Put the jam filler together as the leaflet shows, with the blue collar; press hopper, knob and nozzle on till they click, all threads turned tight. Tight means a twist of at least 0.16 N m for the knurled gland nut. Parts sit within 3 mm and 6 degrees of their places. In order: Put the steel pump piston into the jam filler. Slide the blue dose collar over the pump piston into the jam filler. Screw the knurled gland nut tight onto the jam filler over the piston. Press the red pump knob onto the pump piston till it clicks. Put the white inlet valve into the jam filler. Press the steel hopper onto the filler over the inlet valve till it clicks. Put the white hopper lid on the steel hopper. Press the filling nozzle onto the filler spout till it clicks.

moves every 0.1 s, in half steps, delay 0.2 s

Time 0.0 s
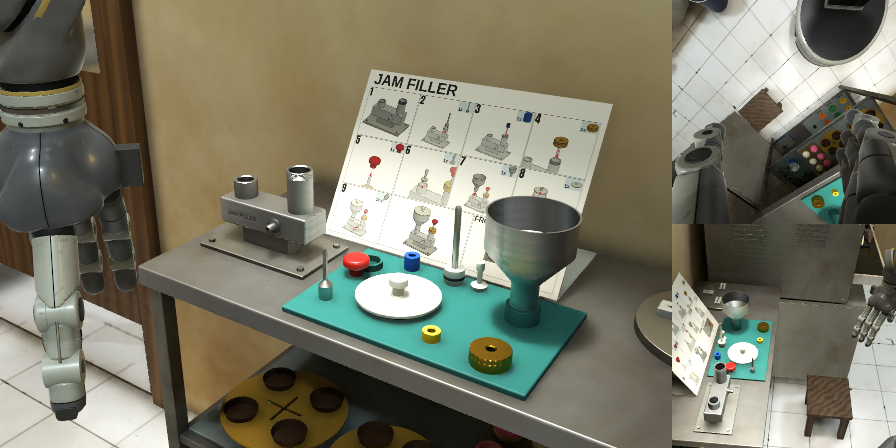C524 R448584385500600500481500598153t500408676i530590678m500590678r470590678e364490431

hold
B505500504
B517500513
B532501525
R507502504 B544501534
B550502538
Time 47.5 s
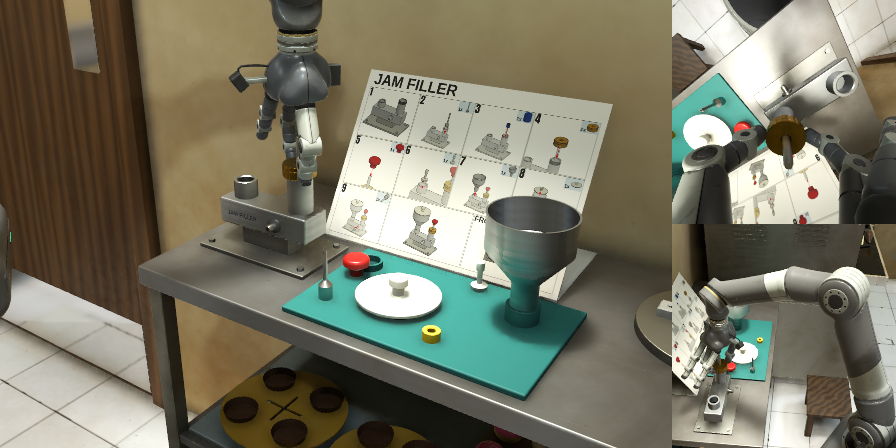C524 R486600526499600503488497599047t500465675i530621660m500535678r470622660e408494478

R503498497500596500500i500492506m500475493r500492506
R504498496499594499500i500492506r500494505
R503498494499594499500i500492505
R503498494500596500500i500492505r500499500
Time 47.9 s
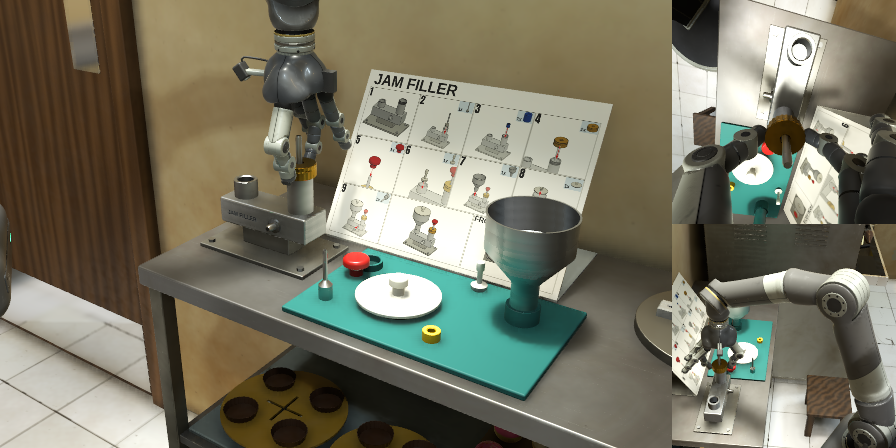C524 R486600527501600502558498581047t500465675i530612667m500535678r470609670e406493481

R504498493500596500500r500498501
R504498493500596500500i500494503r500495503
R504498493499596499500r500494503
R504498490497596500500i500496502
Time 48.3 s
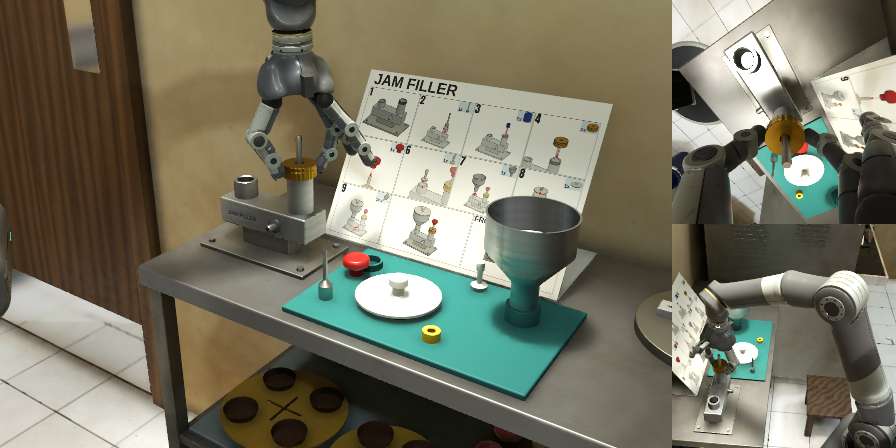C524 R486600527502600502598498519047t500465675i530603673m500535678r470606671e404493484

R504498490499596501500t500514496i500495502r500496502
R504500490500598500500r500495502
R501500490499600499500
R500500492497600500500t500516496i500498501m500478493r500496502
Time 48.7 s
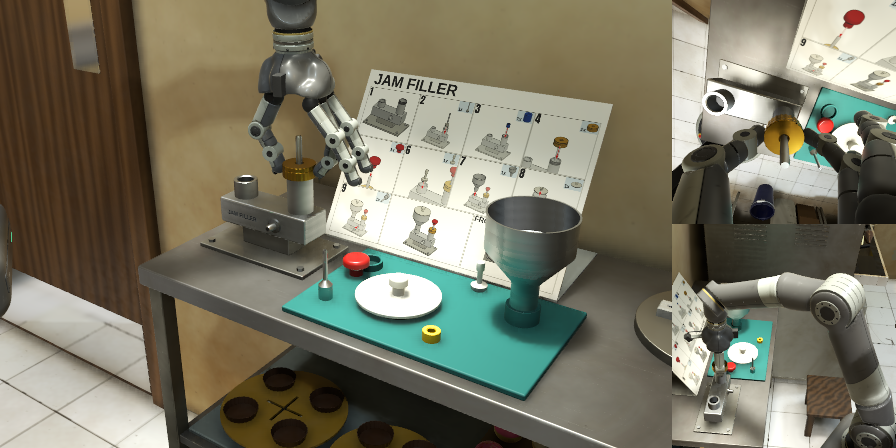C524 R487600527502600500585498447047t500464675i530597675m500533678r470600674e403493487

R500500492499600501500i500498501r500497501
R500500492499600501500
R500498492497602500500
R498500493497602500500
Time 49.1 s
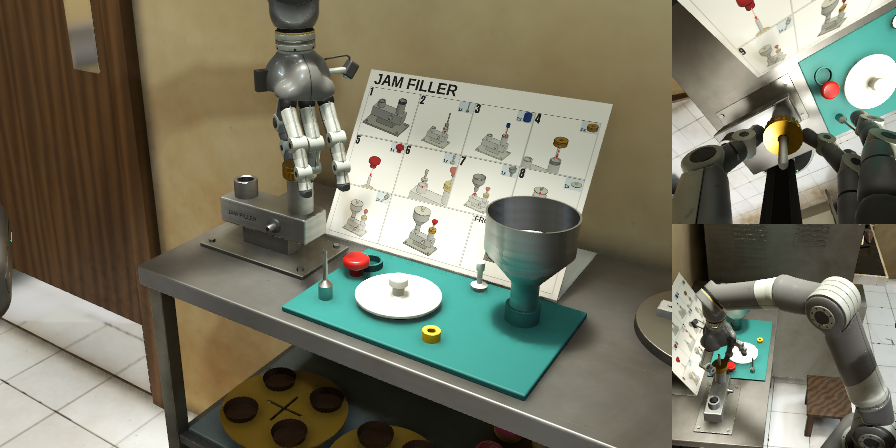C524 R487600527500600498523498403047t500463676i530595676m500532678r470595676e402494491

R498500493499602499500
R498500493500594500500
R498500493499572501500
R500498494499544501500
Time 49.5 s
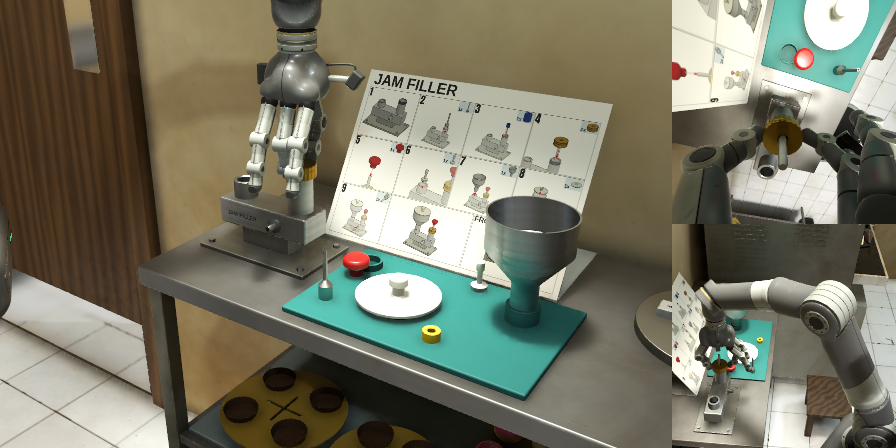C524 R487600527499600499448498415047t500463676i530595676m500532678r470594676e401495495

R500498494497520500500
hold
hold
R500498492t500515497m500482495
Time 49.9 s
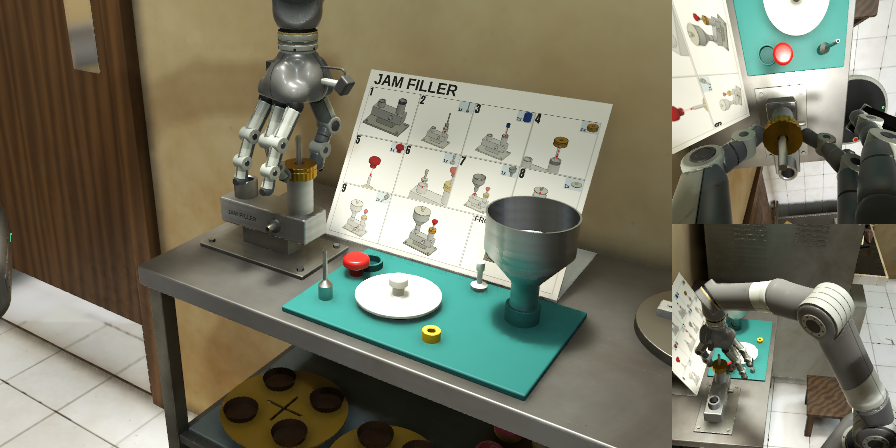C524 R487600527499600498431498427047t500463676i530595676m500532678r470594676e401495496

R498498490500494500500t500506499m500493498
R498498490499484501500t500499500m500501500
R500498492499472501500t500499500m500502500
R500500494499454501500t500499499m500504500
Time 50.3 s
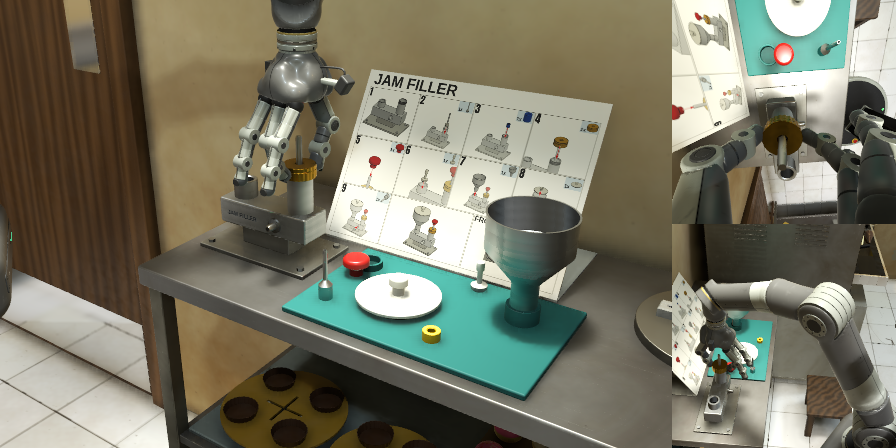C524 R486600526499600498435498424049t500460676i530595676m500532678r470594676e401495496

R498500496500434500500t500498499m500505500
R497500497501414501500t500496499i500512494m500508500r500513494
R496500499500402503500t500496500i500519489r500517491
R499502499499398501500i500519488r500517490
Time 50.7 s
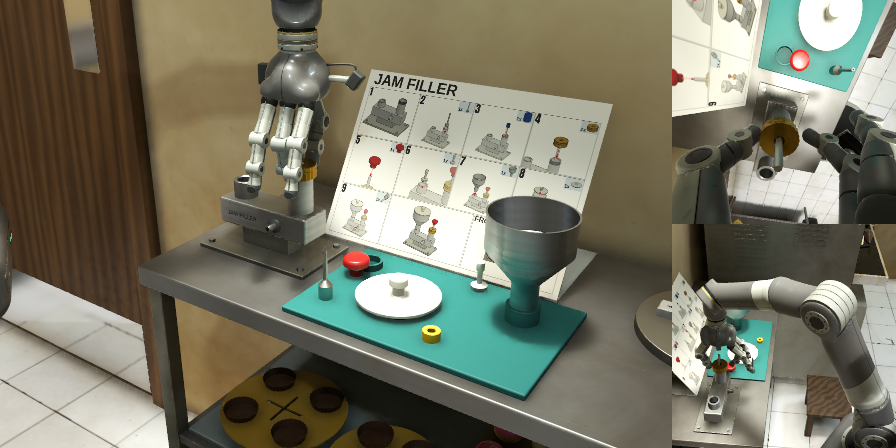C524 R487599525500600498478498402059t500455676i530597675m500538678r470598675e401494493

R499500499500398500500i500516489r500516489
R500498500501398501500t500501500i500511492r500513490
R500500500501400501500t500502500i500508493r500509493
R500500500500402500500i500505496r500505496
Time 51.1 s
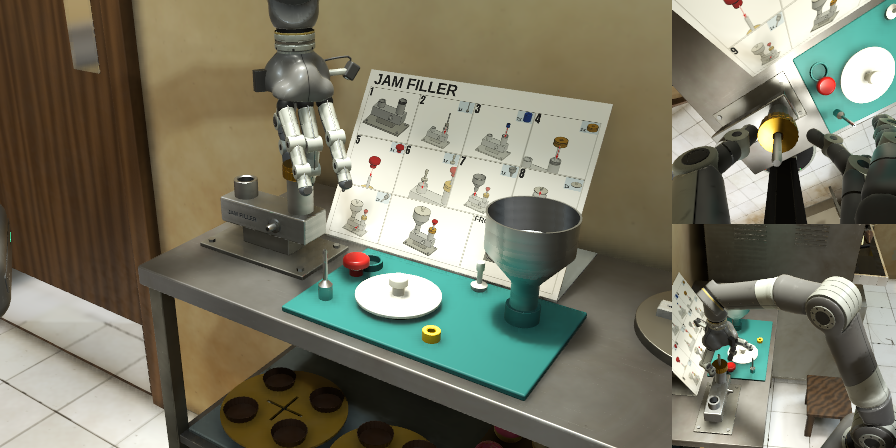C524 R487599525501600498555498416065t500453676i530620661m500541678r470619662e402493489

R500500500500404500500t500502500
R500500500500404500500
R500500500501404501500
R499500499501404501500
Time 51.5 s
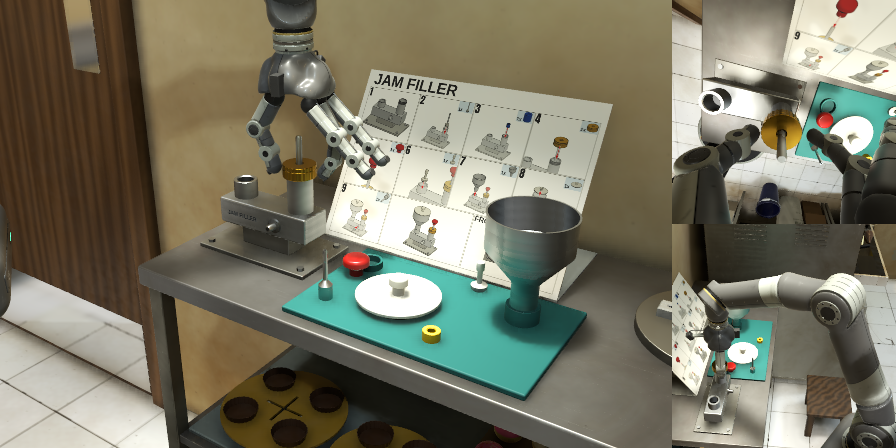C524 R487600525502600499597497478064t500455676i530625657m500541678r470624657e403493486

R500500500500406500500
R500500500500406500500
R500498500500404500500
R501498499501404501500
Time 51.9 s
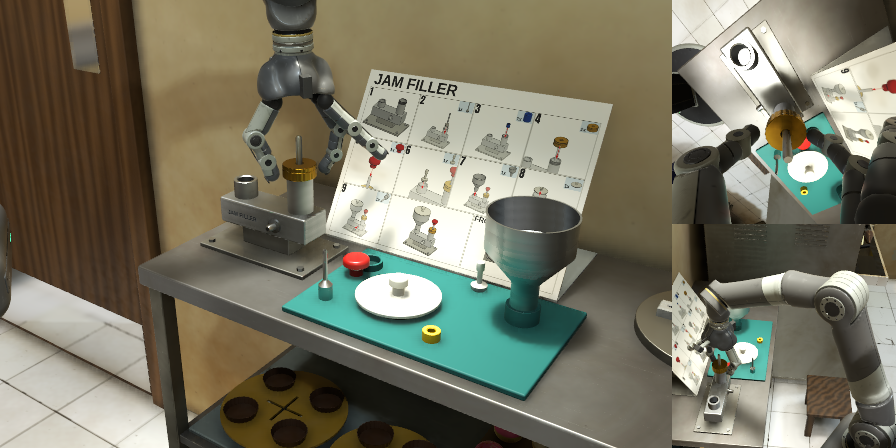C524 R486600525502600501587498550064t500455676i530625657m500541678r470624658e404493482

R500500500501406501500
R500502500500406500500
R500500500500404500500
R500500500501404501500
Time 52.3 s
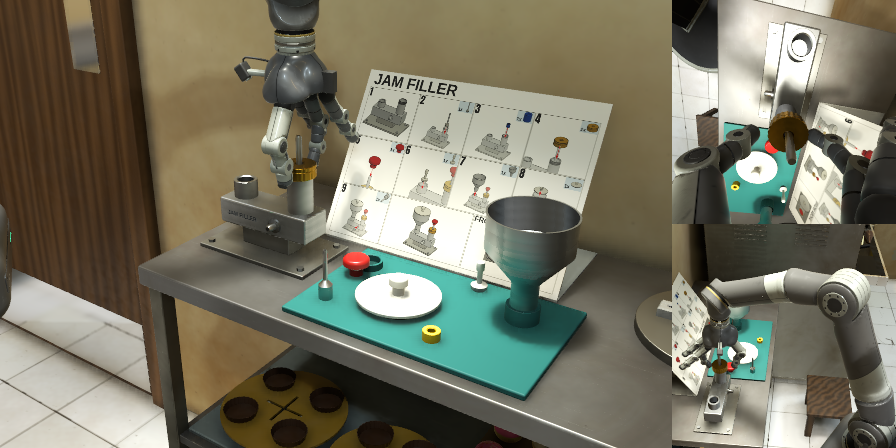C524 R487600525500600502529498596064t500455676i530625657m500542678r470624658e406493479

R500500500501406501500
R500500500500404500500
R499500499501404499500
R500500500501404499500
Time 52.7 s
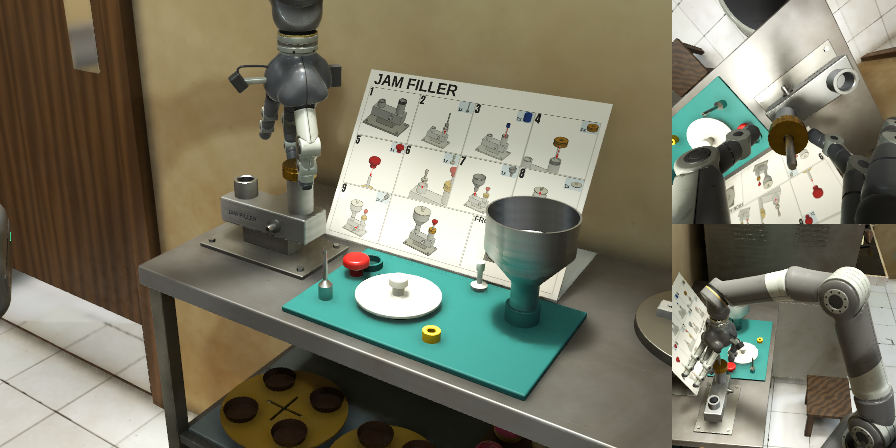C524 R486600525498600502456497590064t500455676i530625657m500542678r470624658e409494477

R501500499500402500500
R500500500500408500500
R500500500500428500500
R500498500500452500500
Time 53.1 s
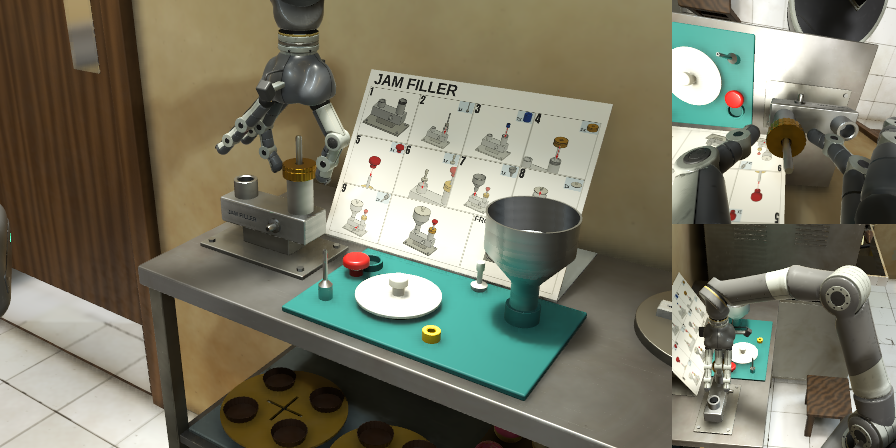C524 R486600525497600501407497536064t500455676i530625657m500542678r470624658e411495474

R500500500500476500500
R500500500
R500500500
hold
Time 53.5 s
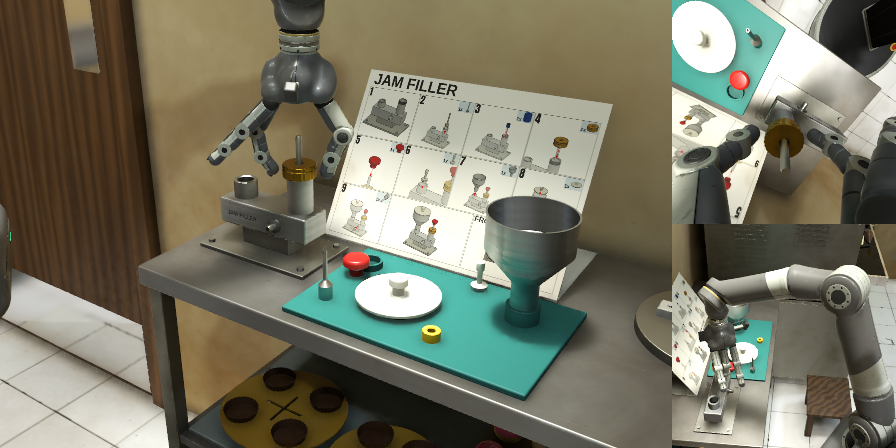C524 R486600525497600500401497513064t500455676i530625657m500542678r470624658e412495473

Rt500505500m500495500
R500500503500502500500
R500500503500506500500t500505500m500495500
R500502503500516500500t500505500m500495500
R501500501500528500500t500505500m500495500
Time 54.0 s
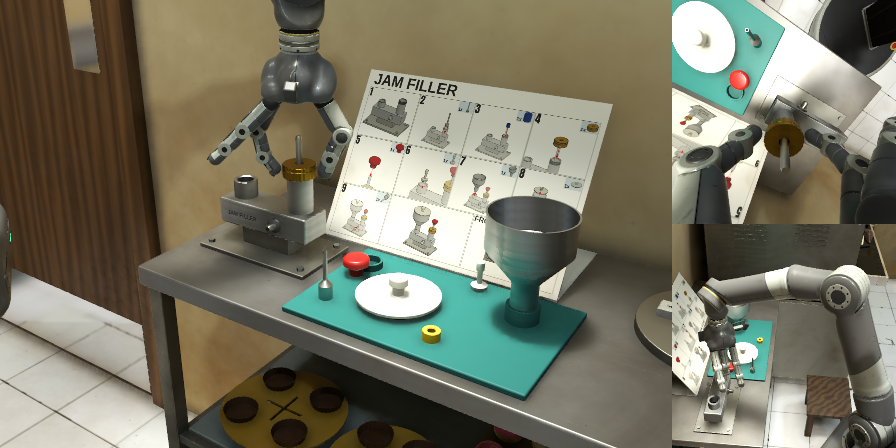C524 R486600526497600500401497515056t500459676i530625657m500538678r470624658e412495473

R500500500500548500500t500505500m500501500
R500500500500568500500t500505500m500501500
R500500500500584500500t500501500m500499500
R500500500500594500500t500505499i500498501m500487498r500499501
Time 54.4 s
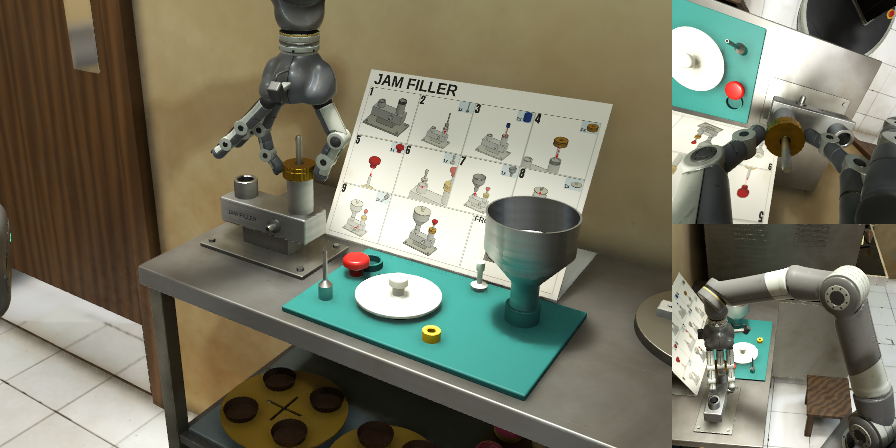C524 R487600526497600501413497550051t500464676i530625657m500538678r470624658e411495475

R500500500500598500500t500510497i500495505m500477494r500495504
R500500500500598500500t500515496i500493506m500474493r500491507
R503500497500596500500i500492506r500492506
R504498498500594500500t500515496i500492506m500475493r500492506
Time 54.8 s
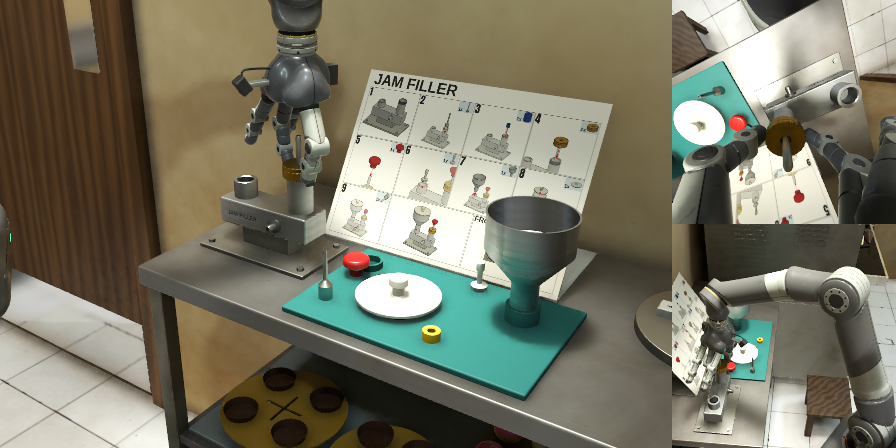C524 R486600526499600503471497596047t500466675i530620661m500536678r470619662e409494477

R504498498499596499500i500492506r500492505
R506498497499596499500i500492505r500492505
R505498494500596500500i500492505r500492505
R505498494500596500500i500492505r500492505
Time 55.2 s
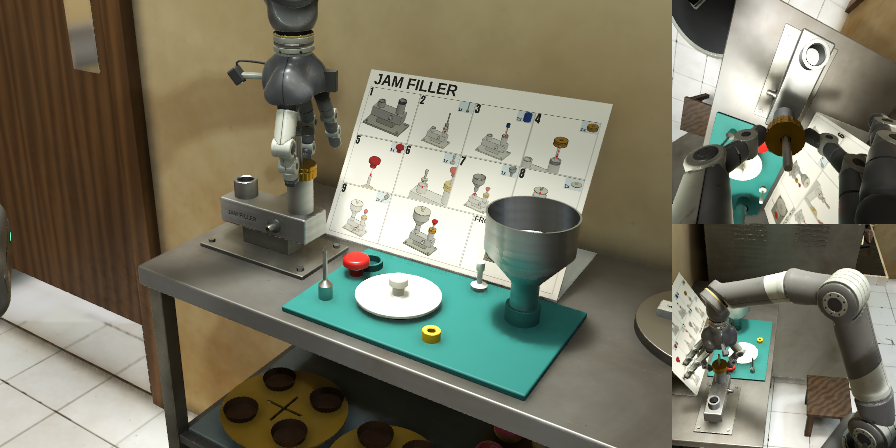C524 R486600527501600502543498590047t500466675i530610669m500535678r470609669e406493480

R507498493499596499500i500492504r500492505
R507498493499596499500r500493504
R505498491499596499500
R507498490499596499500i500495502
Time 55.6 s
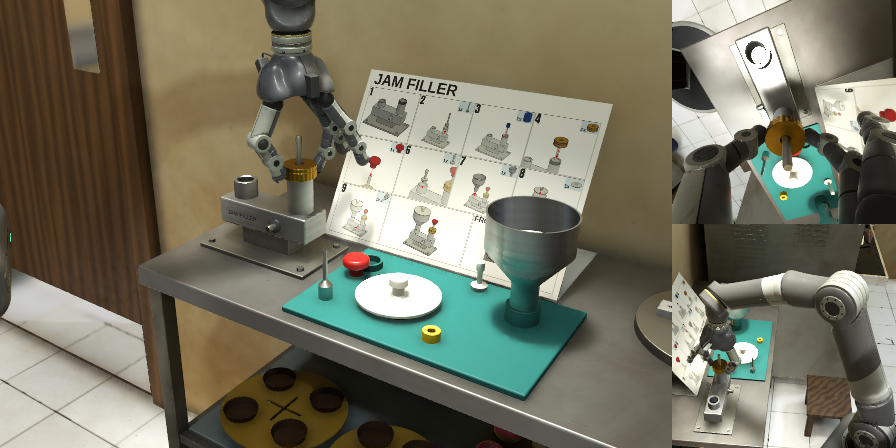C524 R486600527502600501593498536047t500466676i530600674m500535678r470600674e404493483

R505498488499596499500
R505500488499596501500
R504500487499598501500
R502500489499600499500
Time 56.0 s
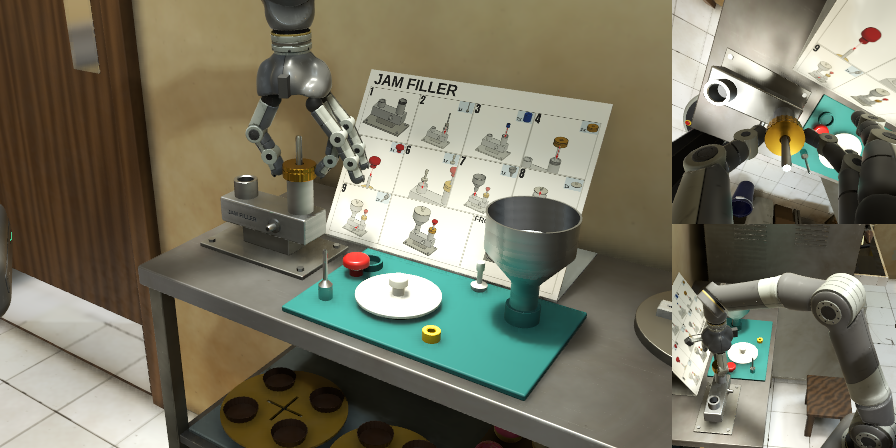C524 R486600527502600499593498463047t500465676i530595676m500534678r470598676e403493487

R501500487499600499500
R499500489499600501500
R498500490499602501500m500479494r500499500
R498500490497604500500
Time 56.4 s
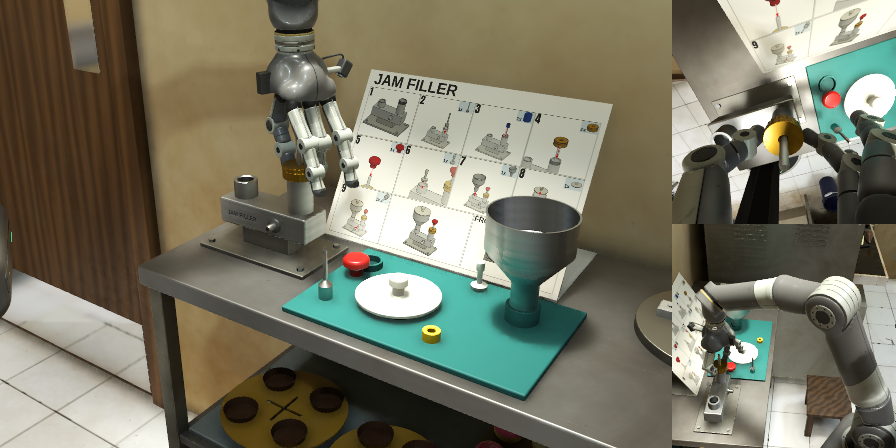C524 R487600527501600498540498408047t500463676i530595676m500533678r470598676e403494491

R497500492497606500500
R497500492499606501500r500498501
R497500492499590501500
R497500494497566500500
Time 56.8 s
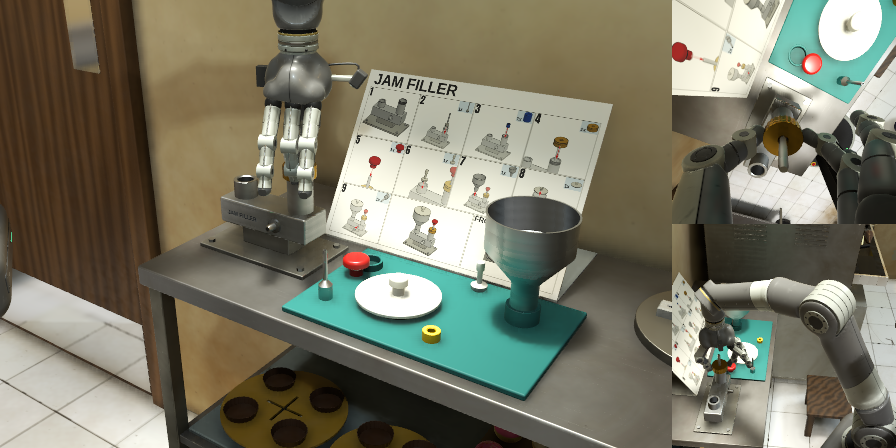C524 R487600527499600498461498408047t500463676i530595676m500532678r470596676e402495495

R497500494497540500500
hold
R498500496499502501500
hold
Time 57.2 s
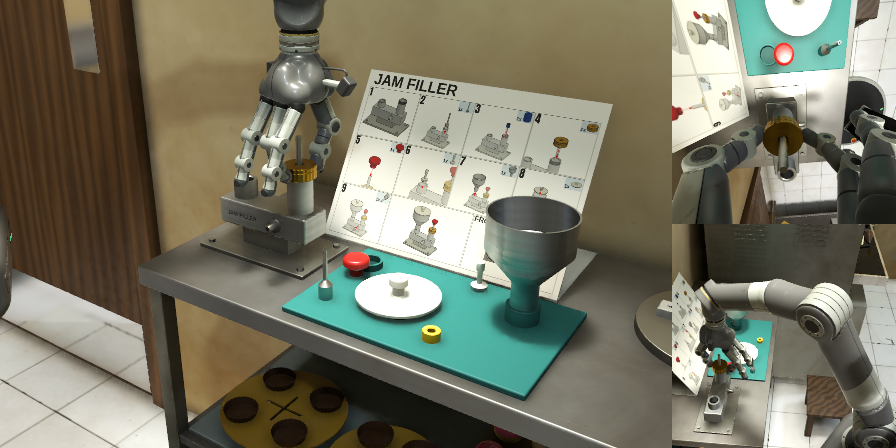C524 R487600526498600498432497427047t500463676i530595676m500533678r470595677e401495497

hold
R497498492500496500500t500509498m500490497
R495498490500494500500t500499500m500499500
R497498492499486501500t500499500m500502500
R497500494499472501500t500499500m500504500
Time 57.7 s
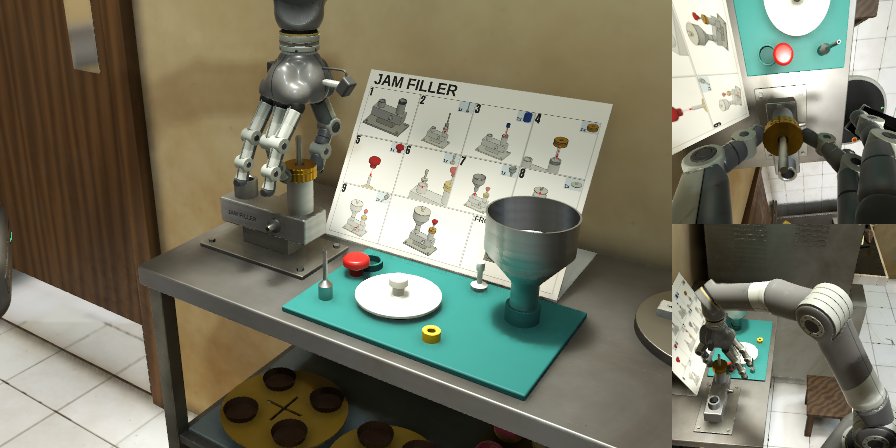C524 R487600526498600498433498426048t500462676i530595676m500532678r470595677e401495496

R497502497499452501500t500499499m500505500
R497500497499432501500t500496499i500508496m500508500r500509496
R497500497500414500500t500496499i500516491r500517491
R497500500501400501500i500517490r500517490
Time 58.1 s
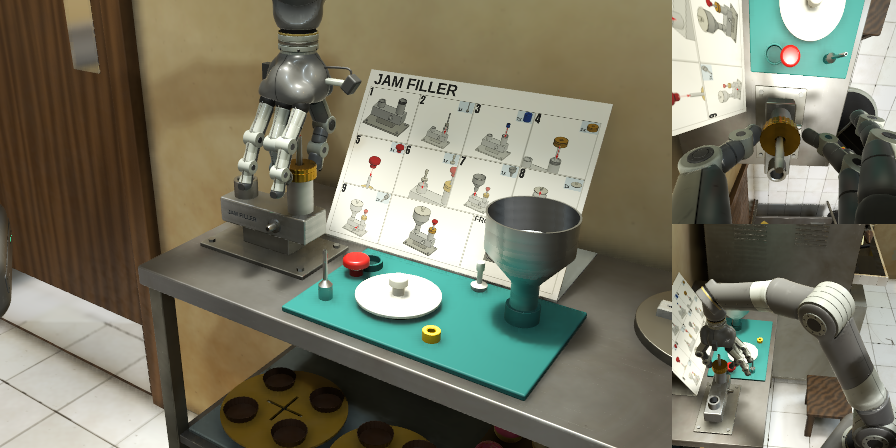C524 R487600525499600497456497410057t500457676i530595676m500536678r470595677e401495495

R499500499500396500500t500499500i500516490r500514491
R501500499500396500500t500501500i500512492r500511491
R500500500501398501500i500510492r500510492
R500500500501402501500t500502500i500507494r500508493
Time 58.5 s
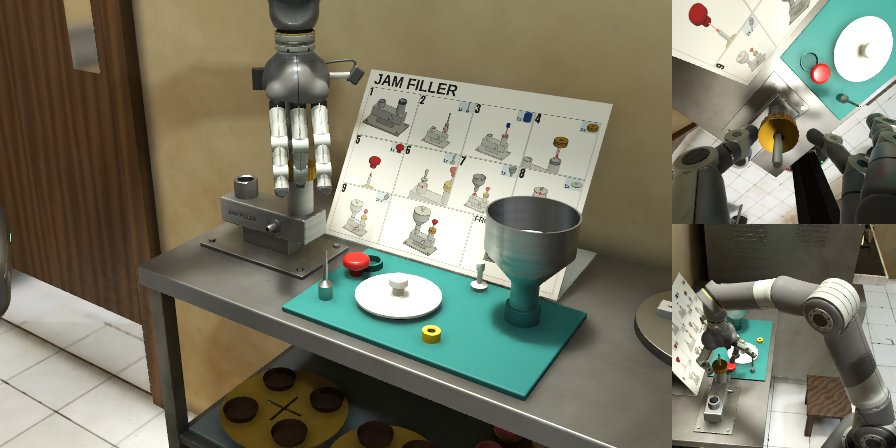C524 R486600525501600497530497405065t500454676i530615664m500541678r470615665e402494491

R500500500500402500500
R500498500500402500500
R500500500501402501500
R500500500501402501500r500501499
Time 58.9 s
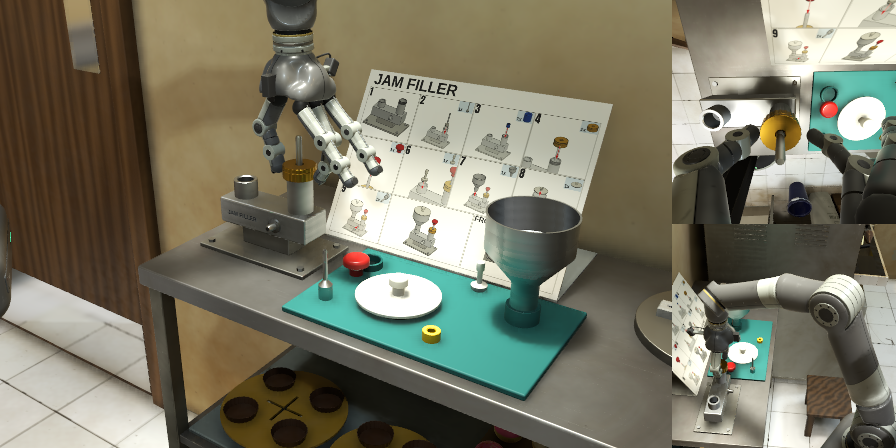C524 R486600525502600498589497454064t500455676i530624658m500542678r470624658e403493487

R500500500500404500500
R500498500500406500500
R500500500500406500500
R501500499500406500500
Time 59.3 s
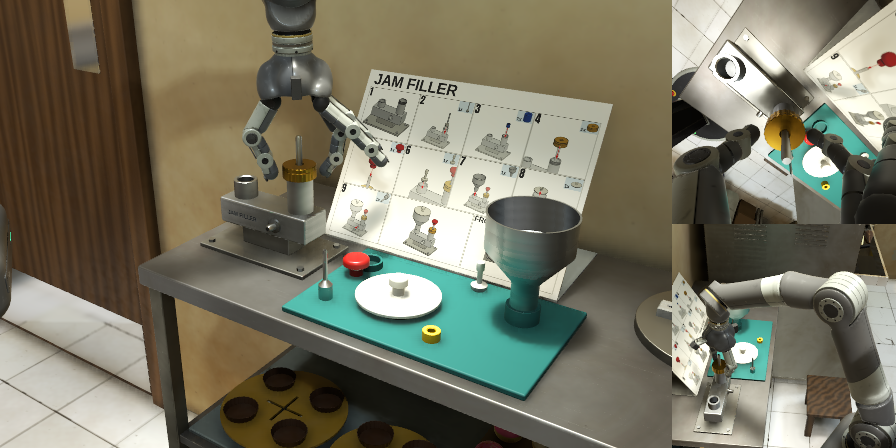C524 R486600525502600500596498528064t500455676i530624657m500542678r470625657e404492483

R501500499501406501500
R500500500501406501500
R500500500500408500500
R500500500500406500500
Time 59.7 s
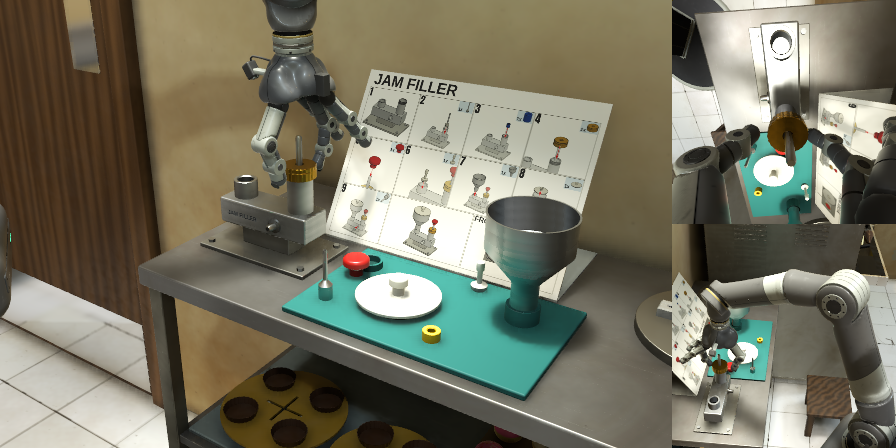C524 R486600525501600502552498586064t500455676i530624657m500542678r470625657e406493480

R499500499500406500500
R499500499500404500500
R500500500500402500500
R500500500500402500500
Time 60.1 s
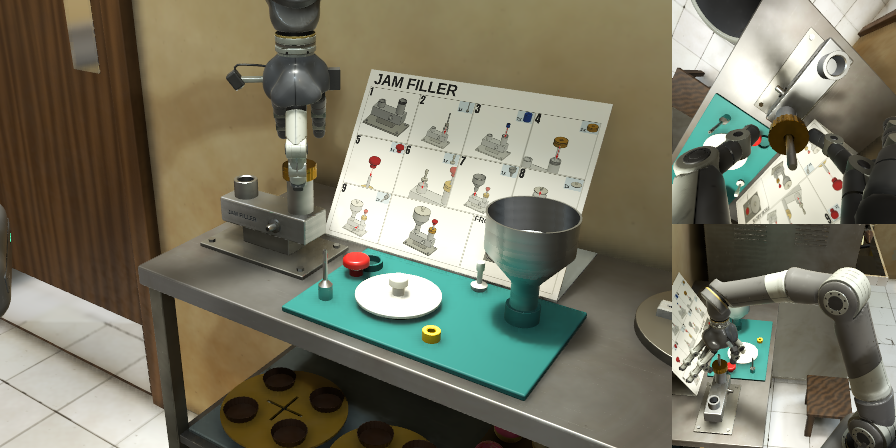C524 R486600525499600502481497598065t500455676i530624657m500543678r470625657e408493477

R500500500501404501500
R500500500501420501500
R500500500500442500500
R500500500500466500500
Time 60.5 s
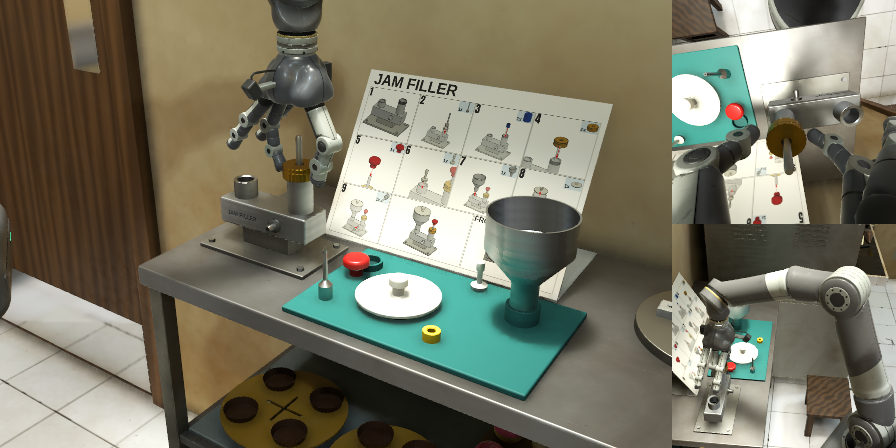C524 R486600525497600502419497559064t500455676i530624657m500542678r470625657e411494475

hold
hold
R501498501t500502500m500499500
R503498506500506500500t500505500m500495500
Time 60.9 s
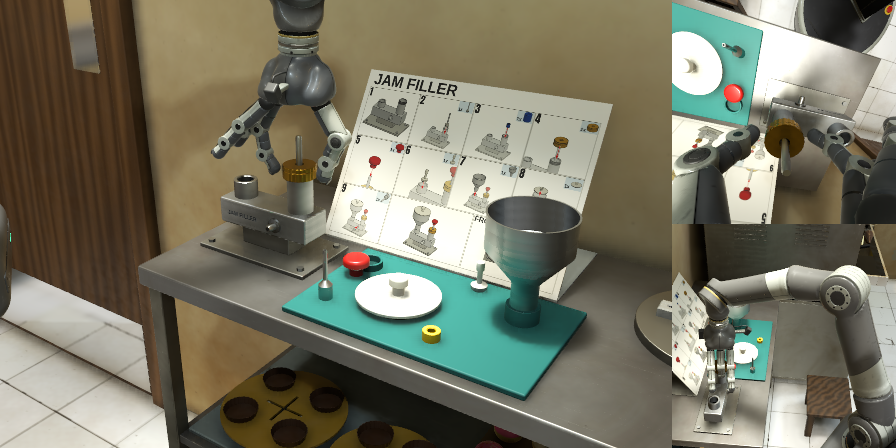C524 R486600525497600501408497540064t500455676i530624657m500542678r470625657e411495474

R503500503500516500500
R500502500500526500500t500505500m500495500
R499500499500546500500t500505500m500495500
R500498500500566500500t500505500m500501500
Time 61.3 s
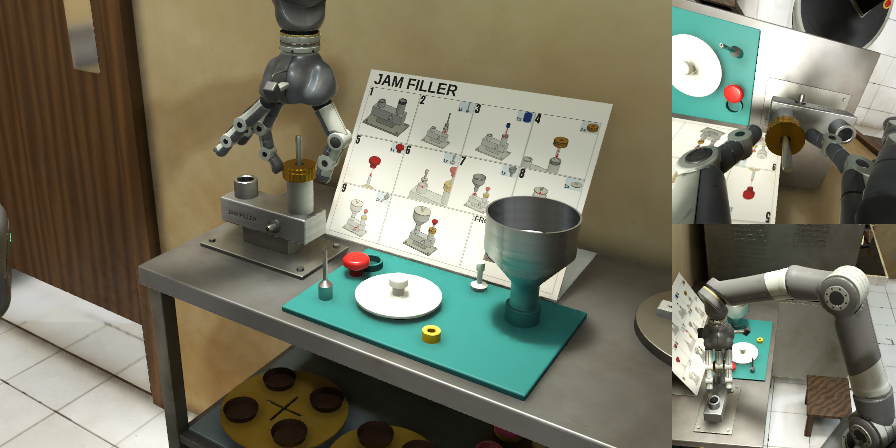C524 R487600526497600502412497548057t500459676i530624657m500539678r470625657e412495475

R501500501499582499500t500505500m500501500
R501500501499592499500t500505500
R500500500500596500500t500505500
R499500499500596500500t500501500m500498500
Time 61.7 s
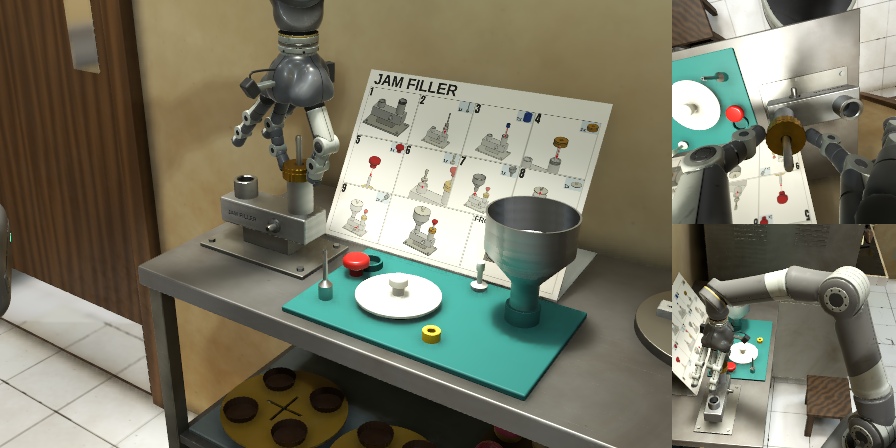C524 R487600526499600502450497587052t500464676i530624657m500539678r470625657e409494477

R499500499501596499500t500511497i500497503m500481496r500496504
R500500500501596499500t500520493i500493506m500466489r500493506
R501500499500594500500t500526490i500493506m500458484r500493506
R503500500500592500500i500492506r500492506
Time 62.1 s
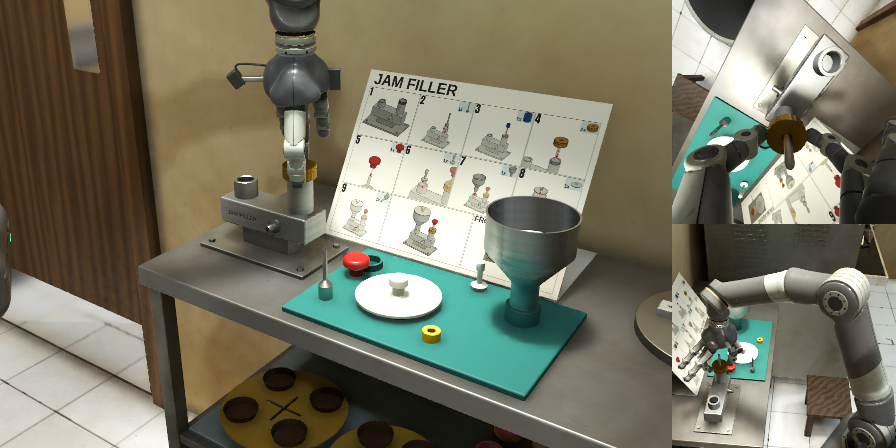C524 R486600526501600503523497597048t500466676i530623658m500538678r470623658e406493480

R504498498500592500500t500526491i500492506m500459485r500492506
R504498498500594500500i500492506r500492506
R506498497500596497500i500492505r500492505
R506498497500598497500i500492505r500492505
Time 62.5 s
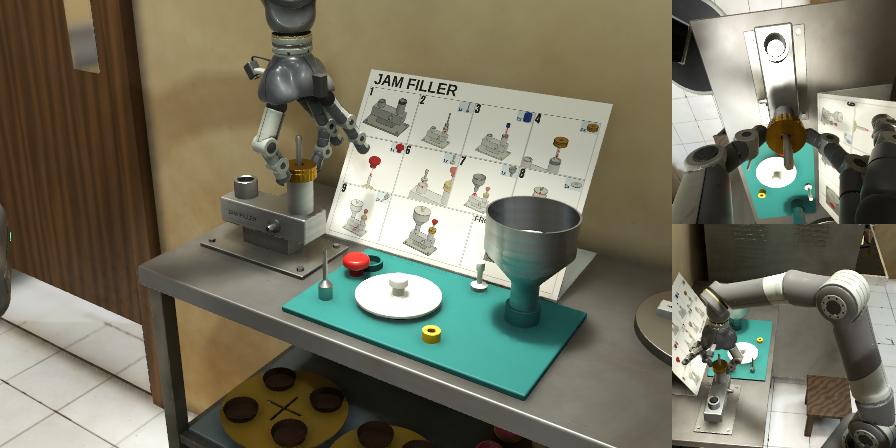C524 R486600526502600502582497557046t500467675i530613666m500536678r470613666e404493483

R507498495499598499500i500492505r500492505
R505498494500598500500i500492504r500492505
R507498493500598497500
R507498493499596499500
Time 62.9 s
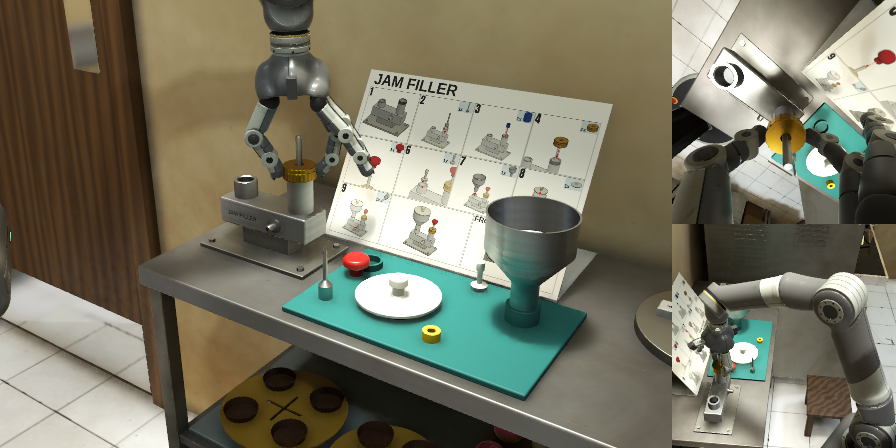C524 R486600527503600499599497485046t500466675i530603673m500536678r470604672e403493486

R505498491499582499500i500496502m500461485r500499500
R505498491499564499500
R504498490499552499500
R504498490499550499500i500498501r500498501
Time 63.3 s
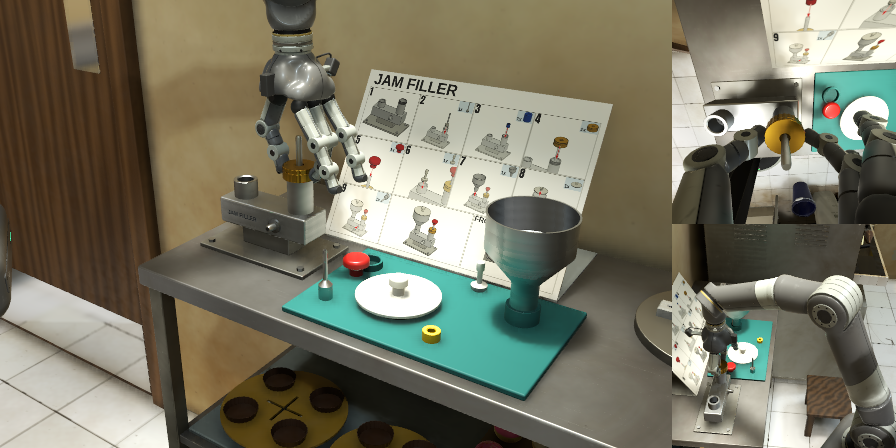C524 R486600527502600498567497426046t500465676i530597675m500535678r470599675e402494490

R504498490499550499500
R504498490499550499500
R504498490499550499500
R504498490499550499500
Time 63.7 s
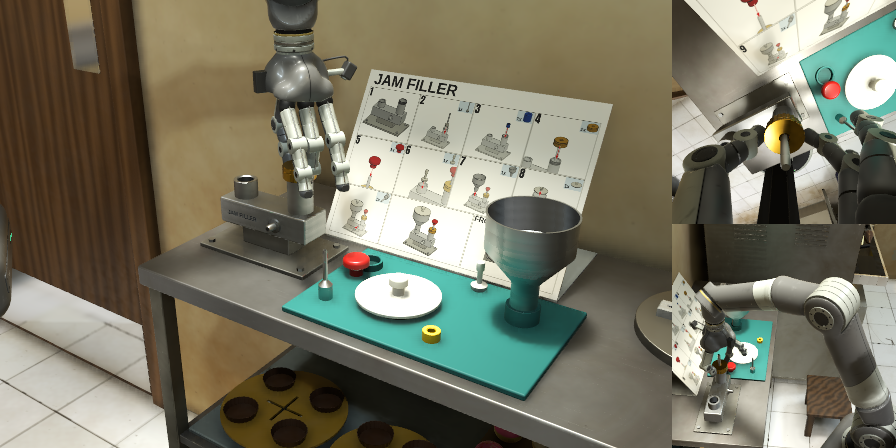C524 R486600527501600497534497406046t500465676i530595676m500534678r470597676e402494492

R504498490497536500500
Rt500529490m500463486r500499500
hold
hold
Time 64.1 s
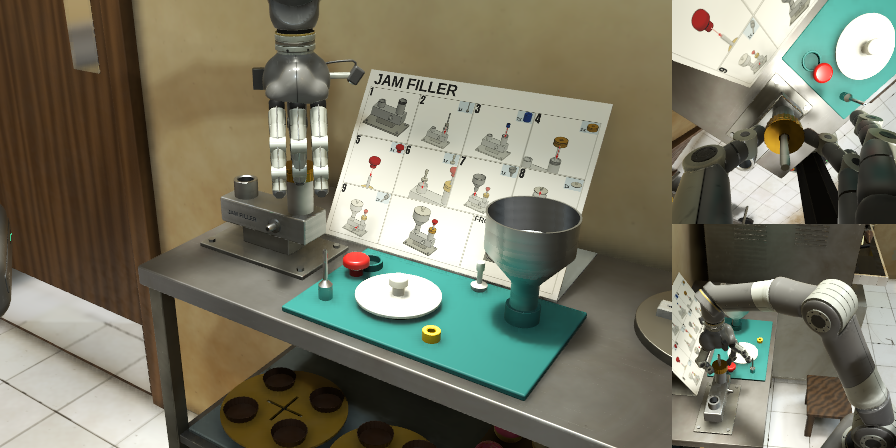C524 R486600527500600497504497400046t500465676i530595677m500534678r470597676e402494493

R504498484499514499500r500499500
R505498480499530499500
R505498480497536500500
R505498483497534500500
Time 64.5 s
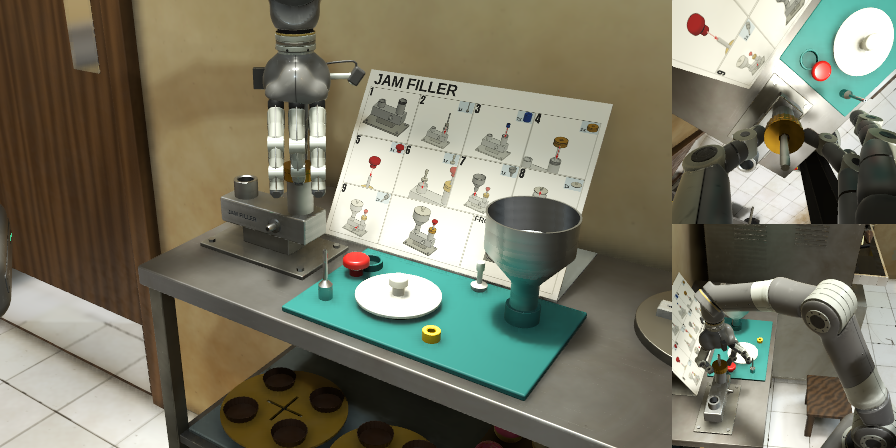C524 R486600527500600497496497400046t500464676i530595677m500533678r470595676e402494493

R504498484497520500500m500466487
hold
hold
R505498480497516500500
